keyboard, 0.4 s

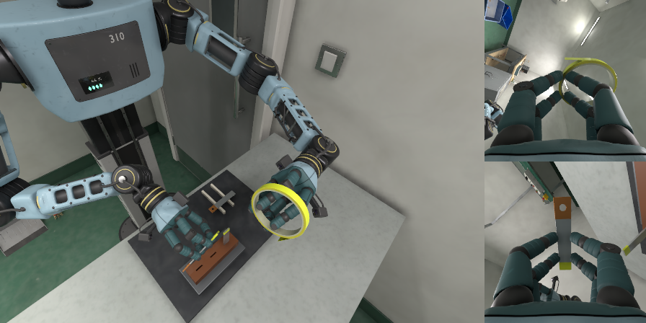R -54 514 202, 76 34 -55, 15 73 66, 14, tips 19 -16 130, 19 13 129, -19 14 129, -19 -15 130. L 59 326 181, -60 -18 -78, 53 -82 -21, 1, tips 19 7 130, 19 -10 130, -19 -12 132, -19 5 130. Base. Camera 730, 5 75 66, 100 -6 0

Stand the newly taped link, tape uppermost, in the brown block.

R> a10 f16 w11 i6 e10 l6 x14 L> f11 w3 i17 e6 j27 x1
